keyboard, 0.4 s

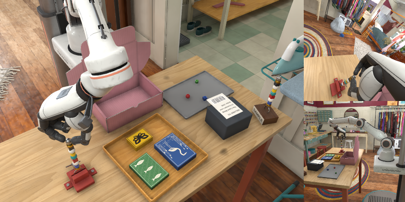R -226 599 478, -1 100 0, -97 -1 23, 7, tips 25 46 154, 25 84 157, 9 63 108, -14 58 96, -31 56 86. Base. Camera 782, 0 68 73, 100 0 0

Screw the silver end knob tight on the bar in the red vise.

> x7 thumb -12 9 0 index 11 -8 0
